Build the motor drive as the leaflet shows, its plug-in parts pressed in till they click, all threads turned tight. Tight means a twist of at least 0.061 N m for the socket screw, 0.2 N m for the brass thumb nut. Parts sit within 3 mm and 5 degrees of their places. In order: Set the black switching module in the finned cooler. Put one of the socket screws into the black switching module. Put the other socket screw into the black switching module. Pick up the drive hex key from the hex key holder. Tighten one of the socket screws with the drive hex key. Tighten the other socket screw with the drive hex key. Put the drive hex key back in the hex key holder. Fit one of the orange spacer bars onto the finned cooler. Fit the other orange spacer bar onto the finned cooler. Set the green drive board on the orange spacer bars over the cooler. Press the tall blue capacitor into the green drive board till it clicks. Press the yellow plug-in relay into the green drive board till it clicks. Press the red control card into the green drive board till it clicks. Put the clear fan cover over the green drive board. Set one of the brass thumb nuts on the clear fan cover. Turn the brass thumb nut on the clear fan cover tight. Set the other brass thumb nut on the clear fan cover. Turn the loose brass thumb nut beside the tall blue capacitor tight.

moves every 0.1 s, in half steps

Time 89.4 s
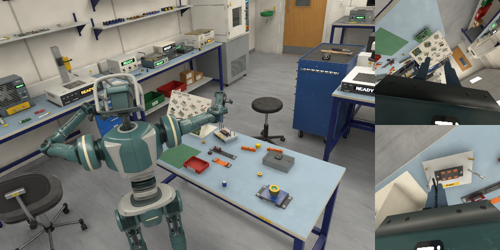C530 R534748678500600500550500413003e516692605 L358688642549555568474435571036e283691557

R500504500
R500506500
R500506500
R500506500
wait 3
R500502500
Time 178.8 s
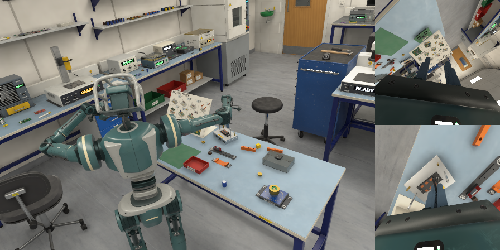C530 R543750661500600500505500400003e529687588 L358688642549555568474435571036e283690556

R500500500500614500500
R500500500500614500500
R500500500500614500500
R500500500500612500500
R500500500500612500500
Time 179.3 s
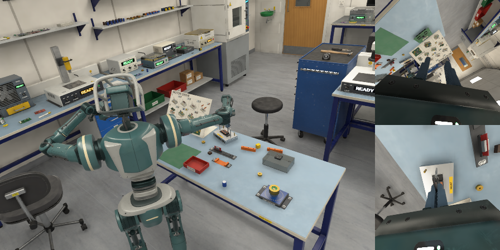C530 R543750661500600500413500451003e529688588 L358688642549555568474435571036e283690556

R500500500500614500500
R500500500500614500500
R498500500502614500500
R498500500502614500500
R500500500500612500500
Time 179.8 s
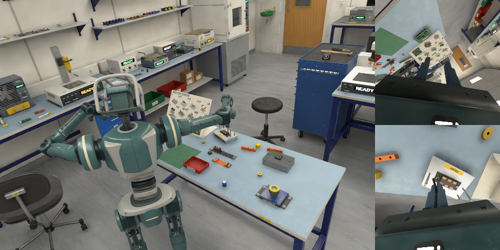C530 R543750661501600500413500549003e529687587 L358688642549555568474435571036e283690556

R500500502500610502500e499496504
R500500500500602500500
R500500500502590500500
R500500500502570500500
R500500500500550500500
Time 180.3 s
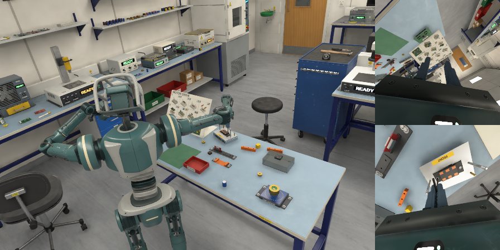C530 R543750661500600500473500596003e529687587 L358688642549555568474435571036e283690556

R500498502500522500500
R500496502500498500500
R500494500500490500500
R500492500500490500500
R500494500500476500500
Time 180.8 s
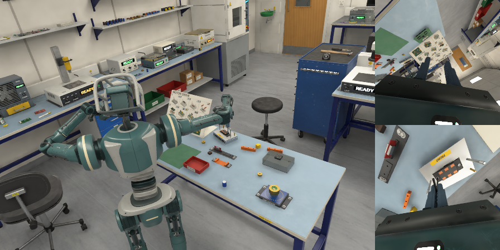C530 R543749661500600500483500599003e529687588 L358688642549555568474435571036e283690556

R500498500500456500500
R500500500500434500500
R500500500500416500500
R500500500500408500500
R500500500500408500500
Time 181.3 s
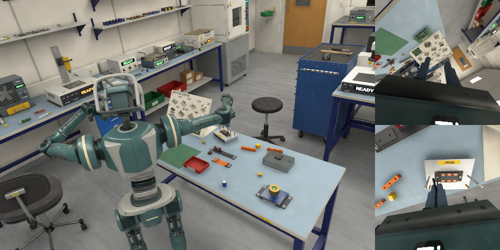C530 R543749661500600500430500571003e529687587 L358688642549555568474435571036e283690556

R500500500500422500500
R500500500500442500500
R500500500500468500500
hold
hold
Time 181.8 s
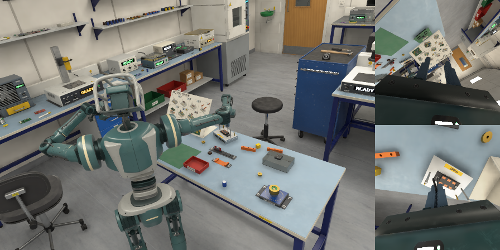C530 R543749661500600500406500535003e529687587 L358688642549555568474435571036e283690556

hold
R500502500
R500504500
R500506500
R500506500
R500506500
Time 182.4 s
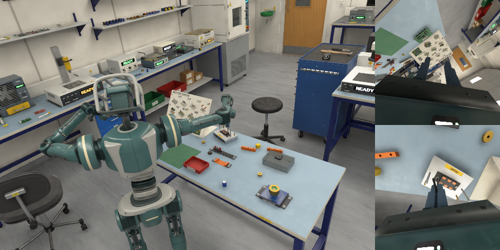C530 R543749661500600500406500535003e529687587 L358688642549555568474435571036e283690556

R500506500
hold
R500502500
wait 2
R500504500500516500500
R500506500500534500500
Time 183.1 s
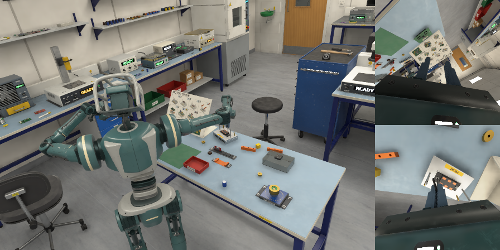C530 R543750661500600500408500538003e529687587 L358688642549554568474435571036e283690556

R500506500500554500500
R500506500500570500500
R500506500500586502500
R500506500500598502500
R500506500500602500500
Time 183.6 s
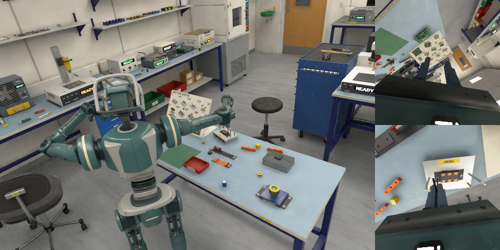C530 R543750661500600500442500582003e529687587 L358688642549554568474435571036e283690556

R498506502500602500500
R498506502500594500500
R500506502500582500500
R500506500500566500500
R500506500500550500500
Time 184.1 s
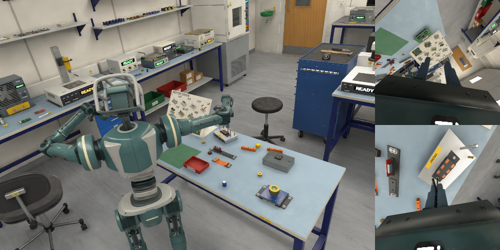C530 R543750661500600500523500597003e529687587 L358688641549554568474435571036e283690556

R500506500500530500500
hold
hold
hold
hold
R500506502498528500500
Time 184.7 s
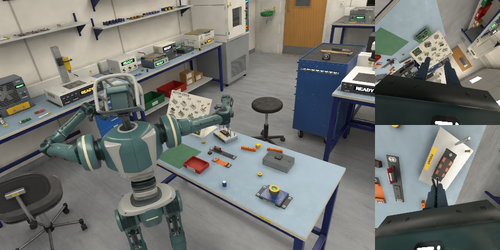C530 R543750661500600501535499594003e529687587 L358688642549554568474435571036e283690556

R500506502498552500500
R498506500500544500500
hold
hold
R500506502
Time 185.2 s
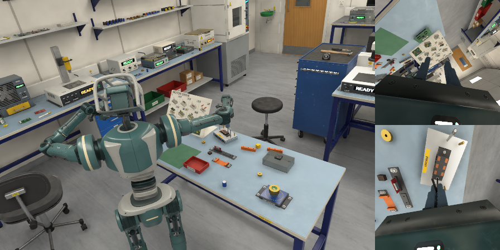C530 R543750661501600501556499583003e529687587 L358688642549554568474435571036e283690556

hold
hold
R500502500498492502500
R500500500498480502500
R500498500500480500500
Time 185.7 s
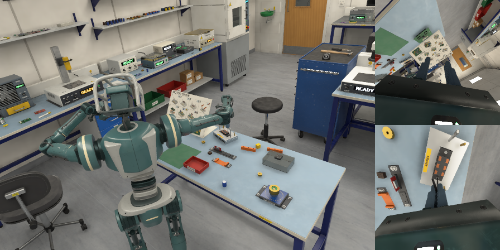C530 R543750661500600500552500585003e529688588 L358688642549555568474435571036e283690556

R498498502500486500500
R500494502
R500494500
R500490500
R500488500
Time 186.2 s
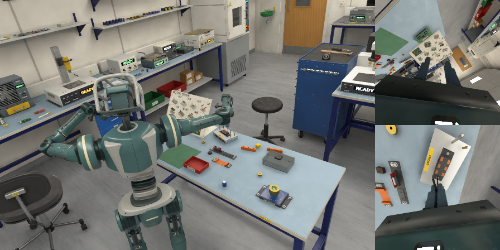C530 R543749661500600500545500589003e529687588 L358688642549555568474435571036e283690556

hold
hold
hold
R498478500 L511516504504498501500
R490458500502500502500 L527536508507496504497
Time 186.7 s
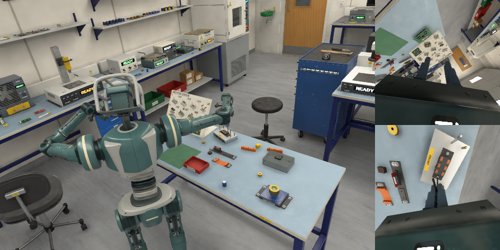C530 R543746661500600500545500589003e529687587 L359689642549554569474434570036e283691557

R461454500502500509500 L545558511513494507500
R427466499503500517500 L554570513517494508500
R402482500503502525500 L560578515519494508500
R387494501504502529500 L560578515519492508497
R381500502506502530500 L560578516519492508500
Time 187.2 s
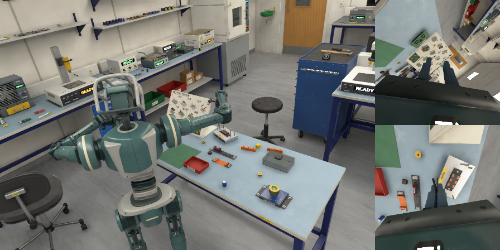C530 R524739661484599503545505589003e530683584 L372707646541547578475423559030e290703563

R380500500506502530500 L560578516519492508500
R380498500504502531500 L560576516518492510500
R381498502504502531500 L558574516518492510497
R381498502506502532500 L550566514517494508500
R382498500506502530500 L541554510515494505500
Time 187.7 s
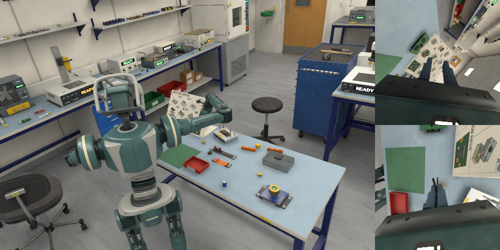C530 R493738661459591507545513589003e531682583 L387726650533537587478414545027e305722567

R382496500506502530500 L529536506511496504500
R381496502504502529500 L520524504505498503500
R381496502504502529500 L507510504
R382496500506502530500e492518519 L502504500
R384496500506502530500e490516520
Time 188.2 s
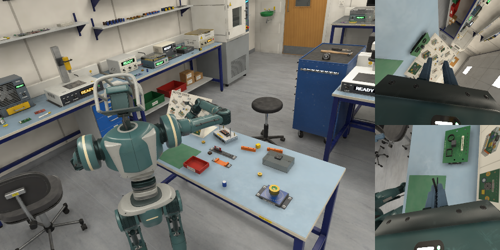C530 R462738661437577512542521588003e529687587 L392732651531533589479411540027e310727567

R384494500506502530500e485526525 L500500500502500500500
R384496500506502530500
R384496500506502530500
R385492501506502530500
R385494501504502529500
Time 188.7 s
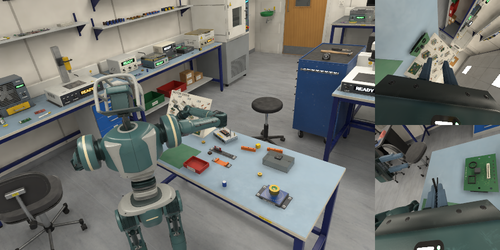C530 R432736661419557516537527589003e524696594 L392732651530532590479410539027e310728567

R385494501504502529500
R388494499504502529500
R402494500505502526500
R418496499504502521500
R441496500503502515500
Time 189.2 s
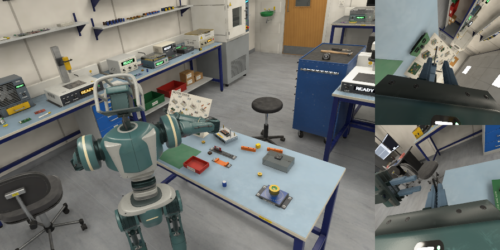C530 R405734661408535519531532589003e513710602 L392732651530532590479410539027e310728567

R462498498502500511500
R482498500
hold
hold
hold
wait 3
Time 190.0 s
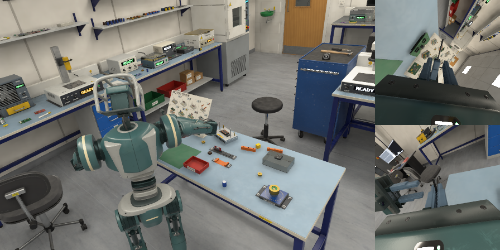C530 R400734661407531519530533590003e510713603 L392732651530532590479410539027e310728567

L503504517498498502494
L507508536498498502490
L511510543
L510510539
L510508533500498500500
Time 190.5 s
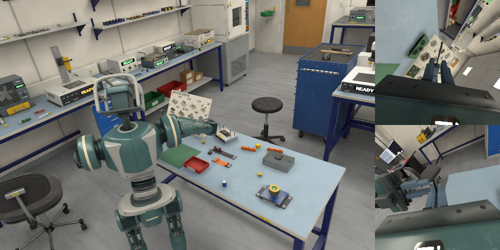C530 R400734661407531519530533590003e510713603 L394734659529533590479411540017e314727571

L506508528
L508508522
L505508517
L504504509
hold
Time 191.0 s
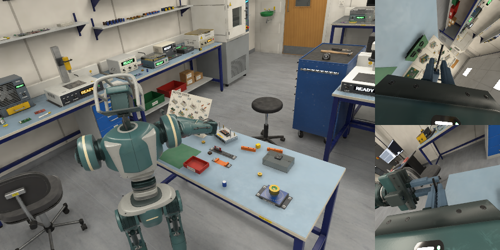C530 R400734661407531519530533590003e510713603 L395736664529533590479411540017e318727573

hold
L500500500500500500483
hold
hold
hold
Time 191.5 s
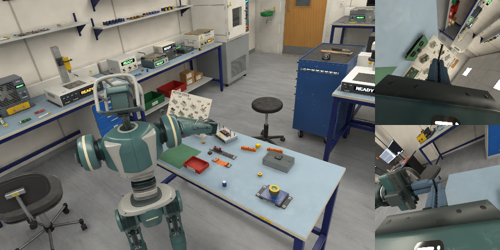C530 R400734661407531519530533590003e510713603 L395736664529533590479411540004e318727573

hold
hold
R500500500500500500515
hold
hold
hold
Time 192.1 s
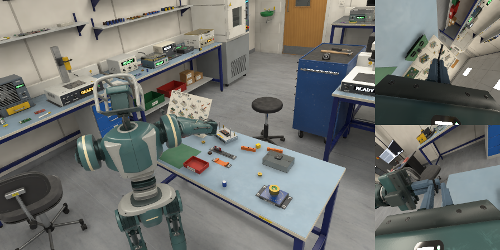C530 R400734661407531520530533590018e510713603 L395736664529533590479411540003e318727573

R511496498500500500506
R530490494
R547484489500500500508
R556482487
R551482488500500500504
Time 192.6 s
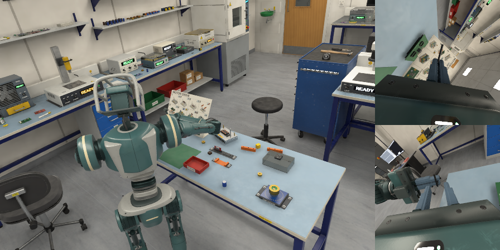C530 R407732659407531520530533590032e516710599 L395736664529533590479411540003e318727573

R538488492
R522492494
hold
R502498500
hold
hold
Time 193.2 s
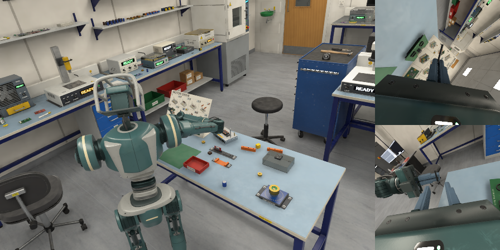C530 R414729658407531520530533590036e519707595 L395736664529533590479411540003e318727573

B499499498
B497498490
L500500500 B494496477
B490493464
B487490452
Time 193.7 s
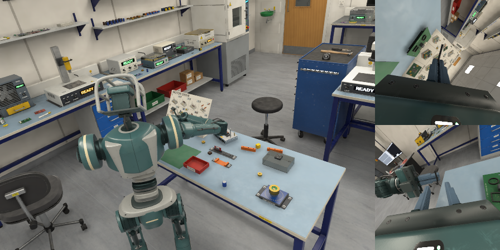C530 R423729655408531525535533588036e526707587 L405736663534533588481411541003e323727576

B484489442
B482488434
B480487428
B478485423
B477485420
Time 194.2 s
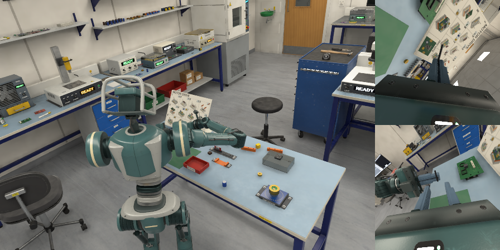C530 R463729640417531546555533577036e546707550 L448736652554533577491411544003e347727588

B477485420
B478486421
B479486425
B481487430
B483488438
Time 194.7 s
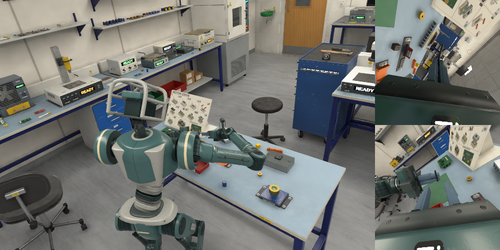C530 R503729611433531567574533559036e558707501 L491736627573533560504411545003e377727593

B486490446
B488492457
B491494469
B495496482
B499498491
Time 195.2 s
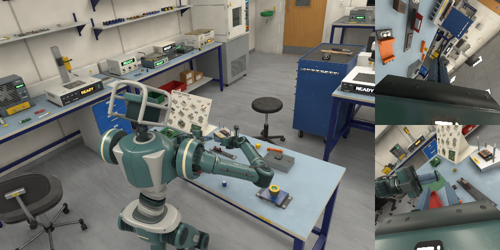C530 R520729592443531576582533548036e558707476 L510736610581533549510411544003e392727593

B501498491
B502494482
B502489468
B503485455
B503482445
